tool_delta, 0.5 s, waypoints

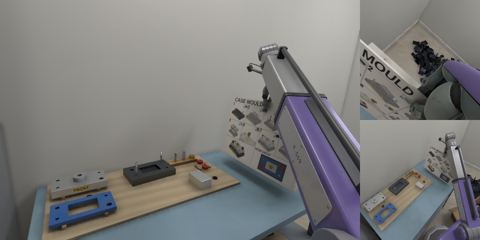R 383 133 855, -23 96 -13, 84 26 48, 0, tips 16 37 122, 24 50 120, 6 49 122, -8 29 65, -17 31 56. Base. Camera 473, 1 23 97, 100 -4 0

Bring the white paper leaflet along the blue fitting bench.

R500535568507500500500t502525488i496490496m498486491r500500498l501500501 B500500500
